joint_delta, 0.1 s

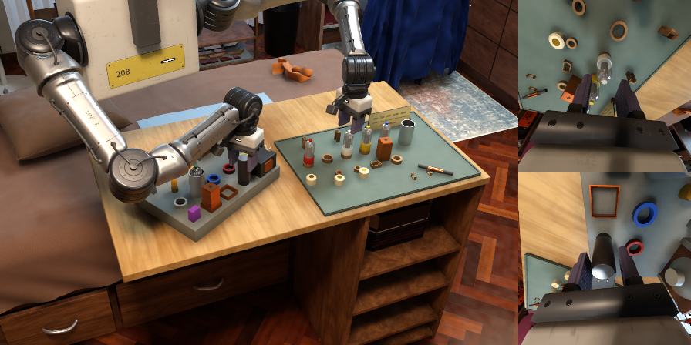R joints 59 -5 -87 103 61 -102 165, 307 148 894, 0 0 -100, -87 -49 0, 43. L joints 63 93 -87 119 79 -68 -59, 328 494 901, 0 0 -100, -100 -5 0, 40. Torso joints 347. Base. Camera 1344 -492 1829, -65 43 -62, 54 84 1

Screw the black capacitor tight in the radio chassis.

R504500496500504505468500 B500500500
